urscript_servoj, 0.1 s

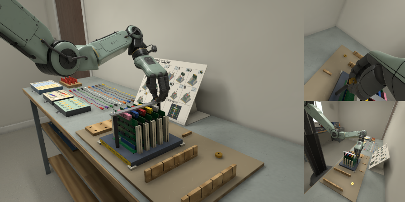R joints -25 39 64 -40 -112 99, 683 131 183, 3 -4 -100, 7 -100 4, 12, tips 18 40 148, 31 71 149, 8 72 149, -13 52 68. Torso joints 785. Base. Camera 236 -585 447, 48 82 -32, 86 -51 -4
servoj([-0.4296, 0.6786, 1.1179, -0.7019, -1.9535, 1.7240])
rq_move(228)
set_thumb([0.018, 0.040, 0.148])
set_index([0.031, 0.071, 0.149])
set_middle([0.008, 0.072, 0.149])
set_ring([-0.013, 0.052, 0.068])
set_torso([0.785])
set_base([0.000, 0.000, 0.0000])

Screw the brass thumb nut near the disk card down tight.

servoj([-0.4227, 0.7248, 1.0316, -0.6803, -1.9838, 1.8315])
rq_move(255)
set_thumb([0.031, 0.072, 0.134])
set_index([0.027, 0.055, 0.143])
set_middle([0.007, 0.057, 0.142])
set_base([0.000, 0.000, -0.0003])
